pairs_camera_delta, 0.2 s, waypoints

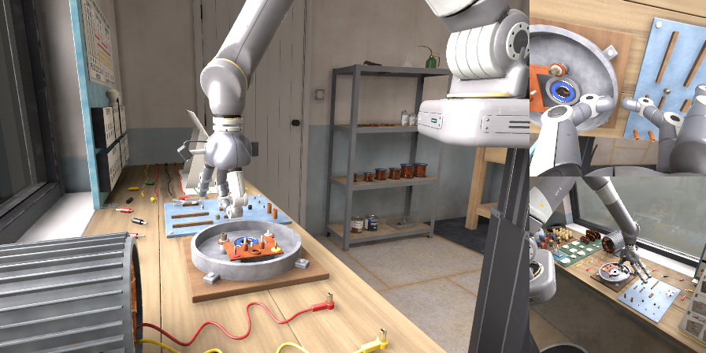R -77 77 705, -2 97 26, -40 -24 89, 10, tips 0 -18 158, 30 124 158, 0 16 160, -30 125 157. Base. Camera 286, 0 -98 -22

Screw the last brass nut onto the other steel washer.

position x=-1 y=-6 z=+38 rotation rx=-0.2 ry=-22.3 rz=-5.5 grip=-1 thumb thumb_x=+0 thumb_y=+0 thumb_z=+0 index index_x=+0 index_y=+1 index_z=-1 middle middle_x=+0 middle_y=+0 middle_z=+0 ring ring_x=+0 ring_y=+0 ring_z=+1 | base forward=+0 left=+0 turn_left=+0.0
